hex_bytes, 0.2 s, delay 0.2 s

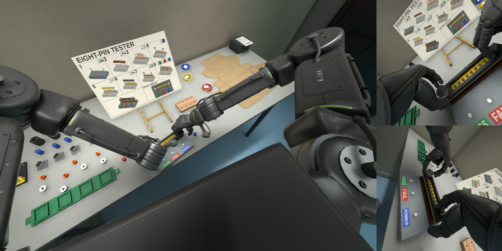R -23 548 287, -2 100 1, -99 -2 10, 43, tips 13 12 104, 20 67 105, 5 67 105, -8 34 55, -18 33 50. L -153 546 210, 0 100 1, 63 0 -78, 34, tips 13 -16 105, 20 -63 106, 5 -62 105, -8 -34 55, -18 -33 50. Base. Camera 1434, 0 86 51, 100 0 0

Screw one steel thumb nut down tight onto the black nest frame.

8008008008008008007A78008008008008008008008008008008008008008008007F58017F77EC7F67E793C800800800800800800800800800800800800800800800800800800
